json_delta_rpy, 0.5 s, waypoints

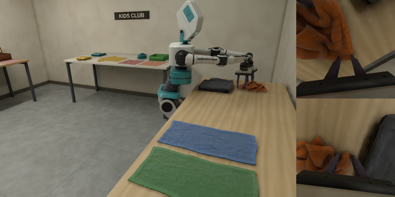R 586 28 823, 2 8 -100, -98 19 0, 50. L 705 198 828, 21 18 -96, -67 74 0, 42. Base. Camera 77 -1894 1436, -17 92 -36, 98 17 -3

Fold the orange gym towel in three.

{"right": {"position": {"x": 0.7, "y": 0.1, "z": -5.7}, "rotation": {"roll": 0.1, "pitch": -0.1, "yaw": 0.0}}, "left": {"position": {"x": 0.9, "y": -0.9, "z": -6.6}, "rotation": {"roll": 0.1, "pitch": 0.0, "yaw": 0.0}}}
